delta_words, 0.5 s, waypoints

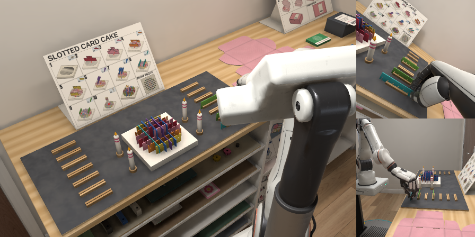R 227 865 1039, -6 99 8, -56 -10 82, 0, tips 21 57 176, 33 75 177, 8 76 177, -14 57 91, -30 56 82. Base. Camera 914, -3 66 75, 100 4 0

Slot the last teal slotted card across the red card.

R left 16 up 62 near 2 ccw 8t504529488i497488494m499487494r500501492l500501494 B500500500
